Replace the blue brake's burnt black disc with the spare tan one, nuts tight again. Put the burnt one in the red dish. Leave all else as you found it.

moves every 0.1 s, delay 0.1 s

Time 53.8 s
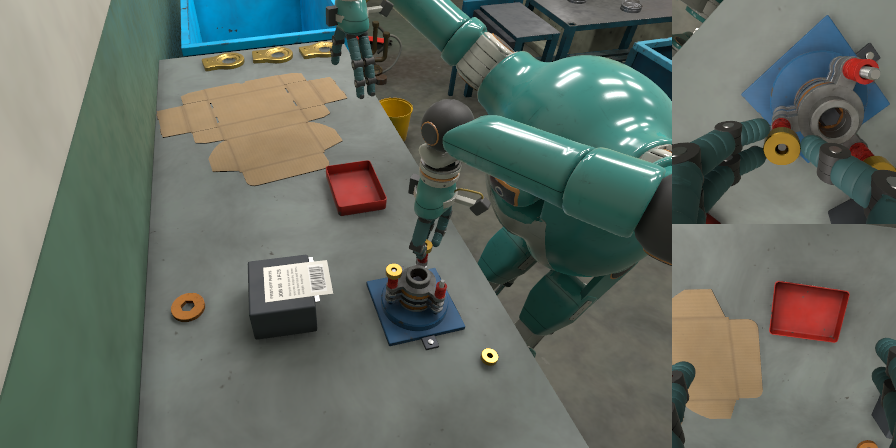C544 R501611473499600499539500408126t500425646i512574647m488574647e518582539 L533649390500600500441500420024t500521645i512481646m488479647e580581334

L499500501500559500500t500503501
L499500501500559500500i500497501e498507497
L500500501499559500500t500500501
L500500502499559500500
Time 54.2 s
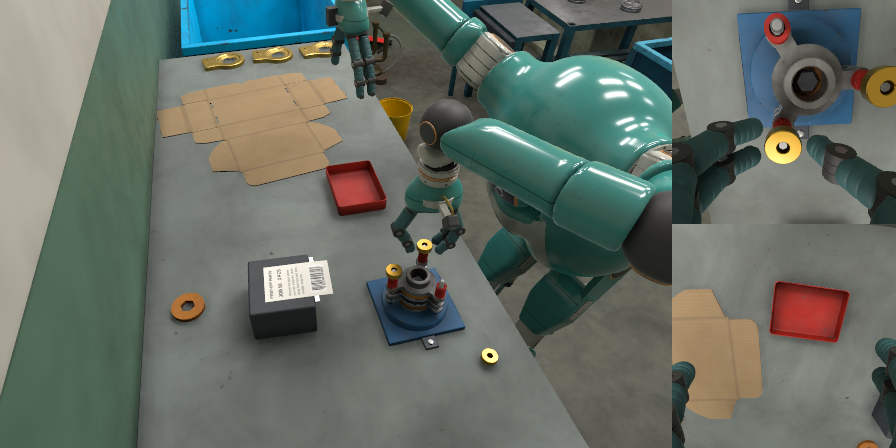C544 R501611473499600499539500408126t500425646i512574647m488574647e518582539 L532649390500600500400500496032t500525645i512476646m488476647e579586332

L500500501500559499500
L500500500500559499500
L501500501499559500500e497508498
L502500501499559500500
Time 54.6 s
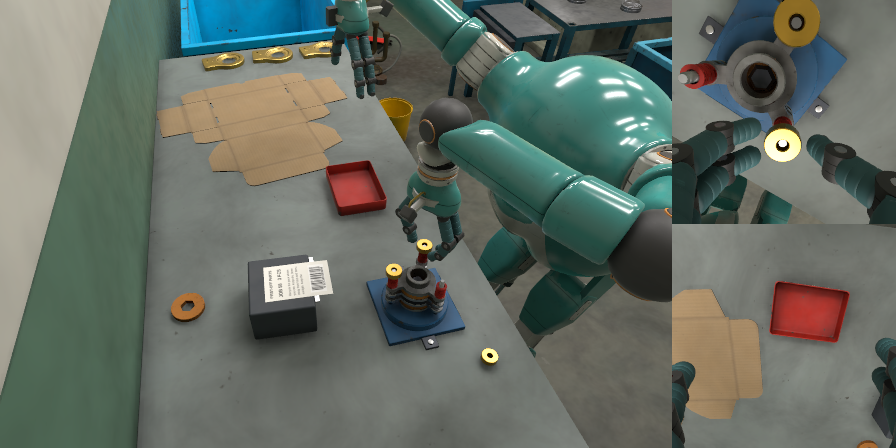C544 R501611473499600499539500408126t500425646i512574647m488574647e518582539 L532649391500600500435500576033t500525646i512475647m488476647e576591331

L501500501500559499500
L501501500500559499500e497510498
L500500500500559500500
L501500499499559500500
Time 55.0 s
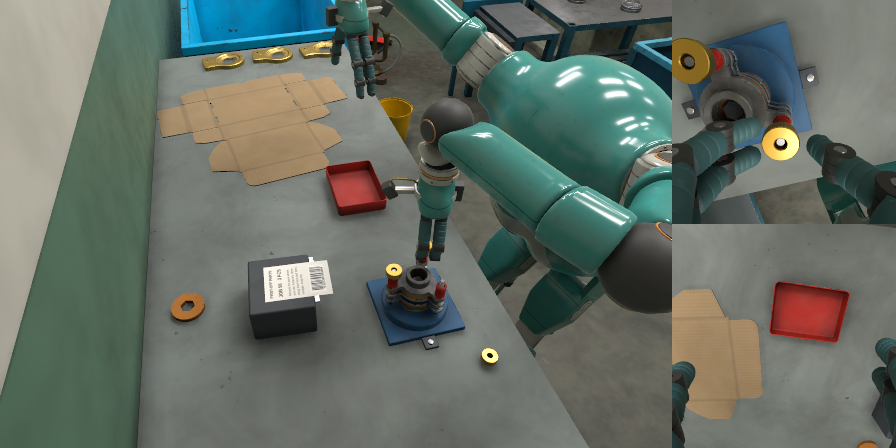C544 R501611473500600499539500408126t500425646i512574647m488574647e518582539 L533649391500600500519500598033t500525646i512475647m488476647e575595330

L501500499499559500500e498509498
L501500499500559499500
L501500499500559499500e498508499
L500500499499559500500
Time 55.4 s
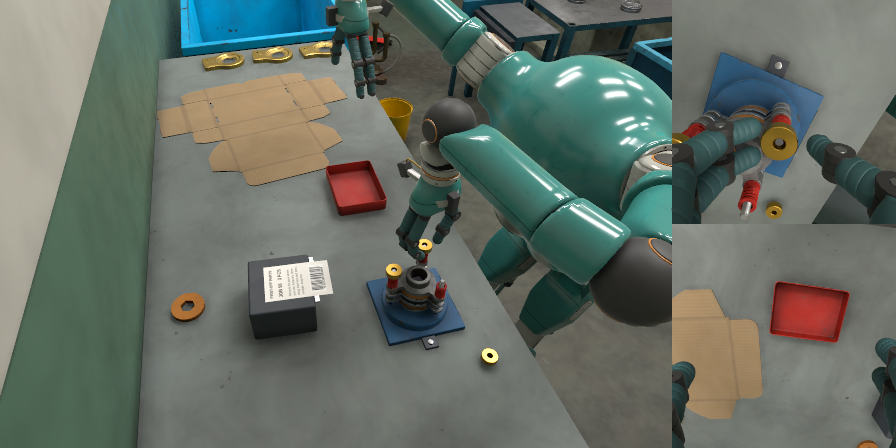C544 R501611473499600499539500408126t500425646i512574647m488574647e518582539 L533649391500600500589500546033t500525646i512475647m488476647e574600329

L500500499499558500500t500495500i500505500m500504500
L500500500500559499500i500506500m500505500e497509499
L499500499500555499500t500494500m500505500
L499500499500534500500t500494500i500506500m500505500
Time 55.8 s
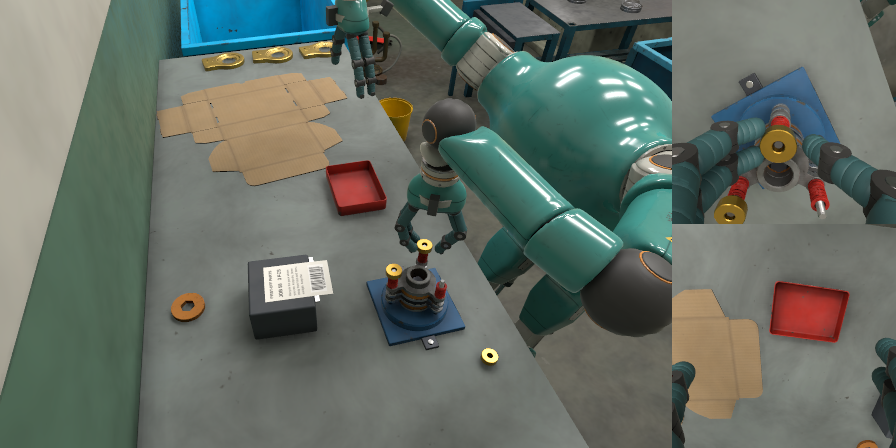C544 R501611473499600499539500408126t500425646i512574647m488574647e518582539 L533649390500600500592500461025t500521646i512479647m488479647e573604329

L500501500500512500500i500505500m500505500
Lt500497499i500504499m500502499
Lt500485493i500513495m500511496
L501500500500496500500t500475487i500520491m500519492
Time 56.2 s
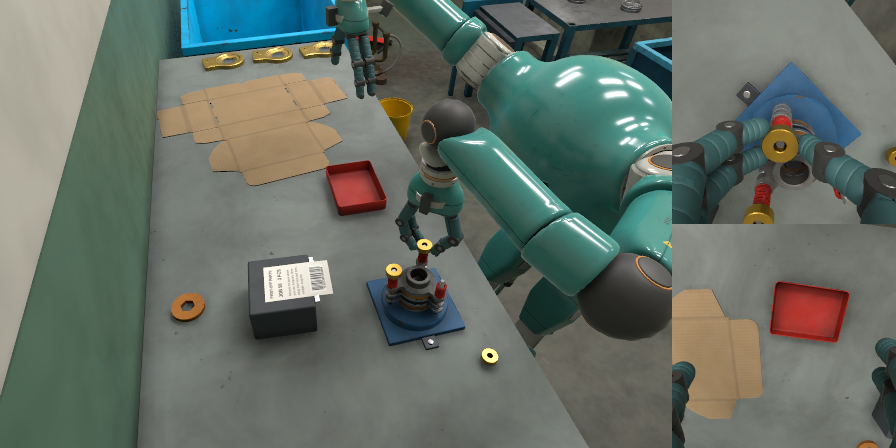C544 R501611473499600499539500408126t500425646i512574647m488574647e518582539 L533649390500600500582500443019t500518646i512482647m488481647e572605329

L501500501500475500500
L501499501500453500500t500477489i500520492m500519493e502490501
L501499501500443500500t500478489i500519492
L500499501500441501500t500479490e503488502
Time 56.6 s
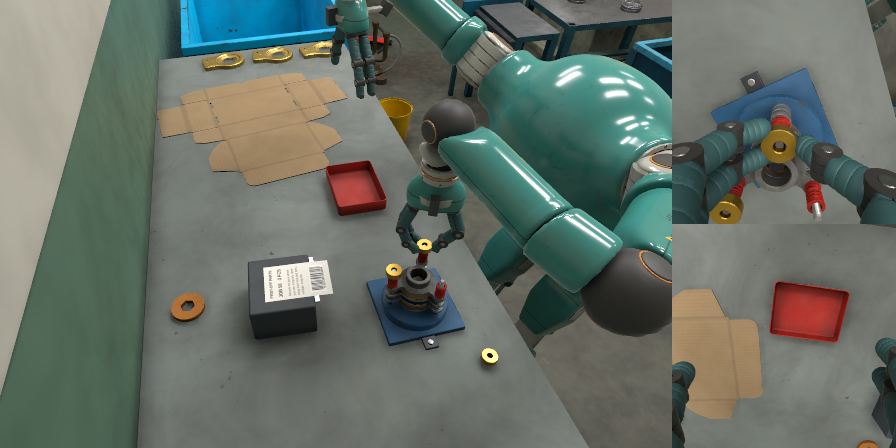C544 R501611473499600499539500408126t500425646i512574647m488574647e519581539 L533649391500600500599500487016t500516645i512483647m488482646e573603329

L500499501500441501500
L500499500501441500500m500518493e504489501
L500499500501441500500
L500499500500441500500
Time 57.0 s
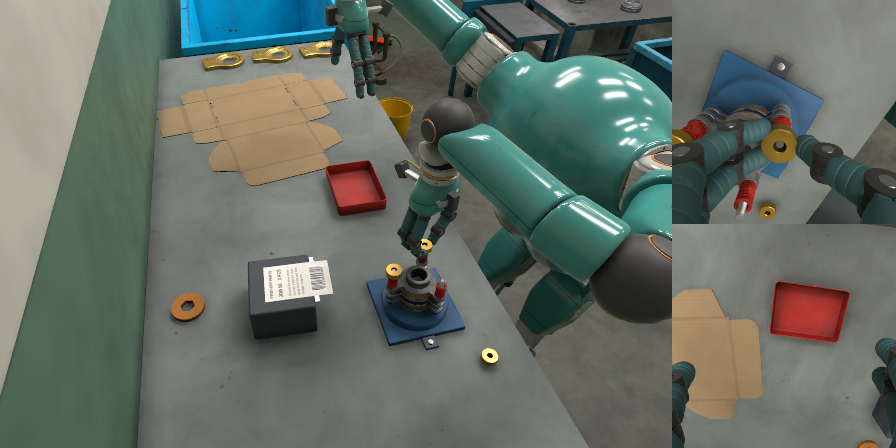C544 R501611473499600499539500408126t500425646i512574647m488574647e518582539 L533649391500600500572500569016t500516645i512483647m488482646e574599329

L500499500500441500500e503489502
L500499499501441501500
L501499499501441501500
L501499499500441500500e504489502
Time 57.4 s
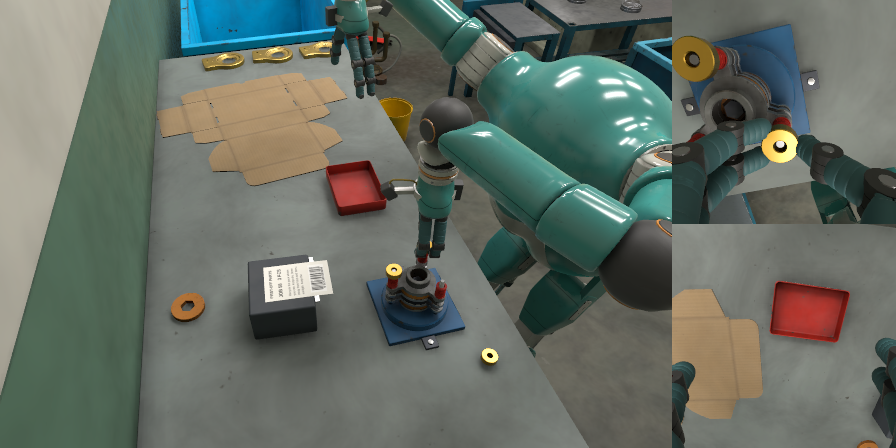C544 R501611473500600499539500408126t500425646i512574647m488574647e518582539 L532649391500600500491500600016t500516645i512483647m488483646e575594330

L501499499500441500500
L501499499500440500500
L501499499501441500500e504490502
L502499499501441501500
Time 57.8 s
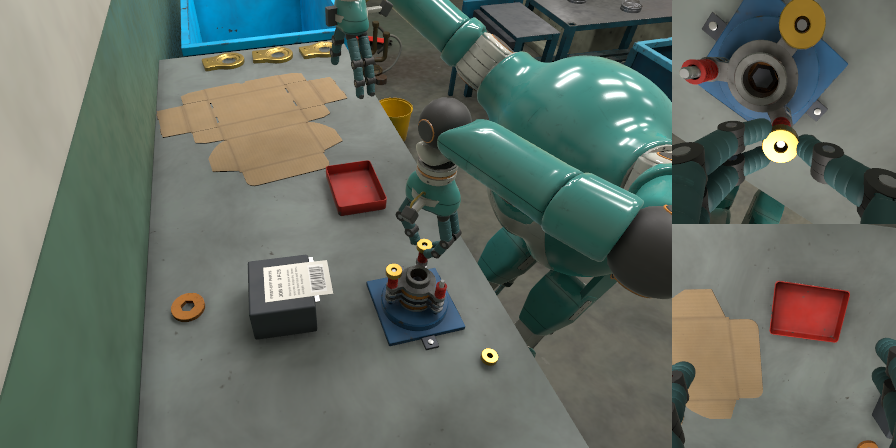C544 R501611473500600499539500408126t500425646i512574647m488574647e518582539 L532649391500600500416500555016t500517645i512483646m488483646e576590331

L502499499500441501500
L502499499500441500500i500517493e505488503
L502499499501441500500
L502499499501441500500
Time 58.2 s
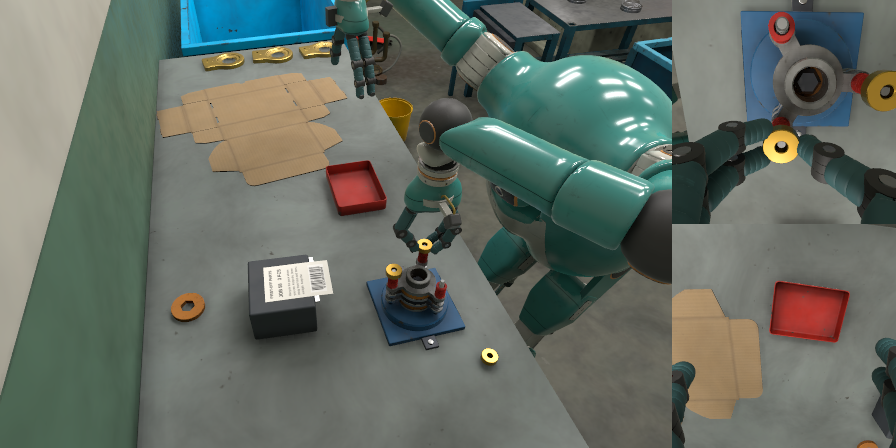C544 R501611473500600499539500408126t500425646i512574647m488574647e518582539 L532649390500600500405500469016t500517645i512484646m488483646e578586332

L502499499500441500500e505488504
L502499499500441500500t500483492i500513495m500512495
L502499500500441500500t500494498i500504499m500504499
L502499500500449500500t500501500i500499500m500499500e504488505
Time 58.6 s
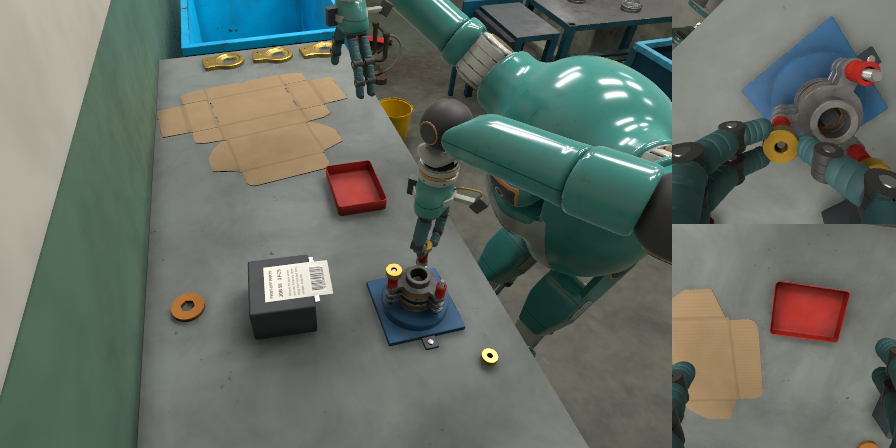C544 R501611473500600499539500408126t500425646i512574647m488574647e518582539 L532649390500600500465500406016t500517645i512484646m488483646e580581334

L502500500500491500500t500502500i500498500m500498500
L501500500500535500500t500503500i500497500m500497500
L499500500500555500500t500504500i500496500m500497500
L499500500499559500500t500506500i500494500m500494500e496509497
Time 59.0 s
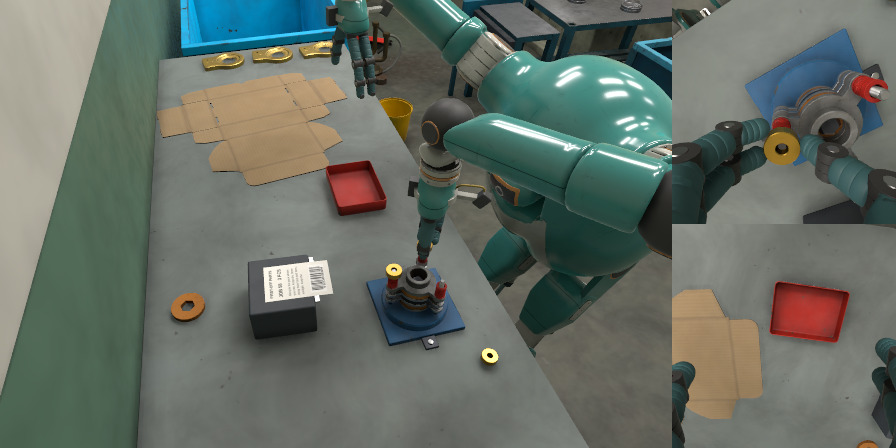C544 R501611473499600499539500408126t500425646i512574647m488574647e518582539 L533649390500600500459500409023t500520645i512481647m488480646e581580334

L499500501499559499500m500496500
L499500502500559499500
L499500501500559500500t500501500
L500500500500559500500e497509497
